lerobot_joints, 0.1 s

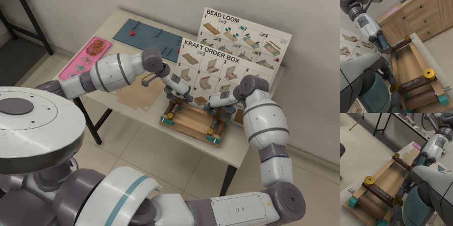R joints 65 44 -55 87 95 -78 -69, 670 -201 884, 0 -2 -100, -16 99 -2, 7, tips 24 39 132, 26 79 134, 9 54 84. L joints 60 29 -53 95 70 -69 -33, 663 -7 883, 1 0 -100, -17 99 0, 7, tips 24 -40 132, 26 -79 135, 9 -54 82. Torso joints 525. Base. Camera -40 -398 2068, 45 28 -85, 47 -88 -5
{"right_j1.pos": 64.8, "right_j2.pos": 44.4, "right_j3.pos": -54.9, "right_j4.pos": 87.4, "right_j5.pos": 95.1, "right_j6.pos": -77.6, "right_j7.pos": -69.1, "right_grip.pos": 6, "right_thumb_x.pos": 23.8, "right_thumb_y.pos": 39.1, "right_thumb_z.pos": 132.4, "right_index_x.pos": 26.3, "right_index_y.pos": 79.1, "right_index_z.pos": 134.2, "right_middle_x.pos": 8.9, "right_middle_y.pos": 54.2, "right_middle_z.pos": 83.7, "left_j1.pos": 60.2, "left_j2.pos": 29.3, "left_j3.pos": -52.9, "left_j4.pos": 95.4, "left_j5.pos": 70.4, "left_j6.pos": -69.5, "left_j7.pos": -33.1, "left_grip.pos": 6, "left_thumb_x.pos": 24.2, "left_thumb_y.pos": -39.8, "left_thumb_z.pos": 132.3, "left_index_x.pos": 26.1, "left_index_y.pos": -79.4, "left_index_z.pos": 134.9, "left_middle_x.pos": 8.8, "left_middle_y.pos": -54.1, "left_middle_z.pos": 82.1, "t1.pos": 524.9, "forward.pos": 0.0, "left.pos": 0.0, "turn_left.pos": 0.0}

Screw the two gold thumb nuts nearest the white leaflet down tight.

{"right_j1.pos": 59.9, "right_j2.pos": 49.3, "right_j3.pos": -52.7, "right_j4.pos": 96.0, "right_j5.pos": 86.0, "right_j6.pos": -63.6, "right_j7.pos": -43.9, "right_grip.pos": 0, "right_thumb_x.pos": 24.8, "right_thumb_y.pos": 46.1, "right_thumb_z.pos": 130.4, "right_index_x.pos": 27.2, "right_index_y.pos": 73.1, "right_index_z.pos": 132.1, "right_middle_x.pos": 8.9, "right_middle_y.pos": 54.2, "right_middle_z.pos": 79.7, "left_j1.pos": 64.8, "left_j2.pos": 25.7, "left_j3.pos": -55.0, "left_j4.pos": 86.1, "left_j5.pos": 83.6, "left_j6.pos": -79.5, "left_j7.pos": -59.4, "left_grip.pos": 0, "left_thumb_x.pos": 25.2, "left_thumb_y.pos": -43.8, "left_thumb_z.pos": 131.3, "left_index_x.pos": 27.3, "left_index_y.pos": -72.6, "left_index_z.pos": 132.3, "left_middle_x.pos": 8.8, "left_middle_y.pos": -54.2, "left_middle_z.pos": 79.2, "t1.pos": 525.3, "forward.pos": 0.1, "left.pos": 0.1, "turn_left.pos": 0.0}
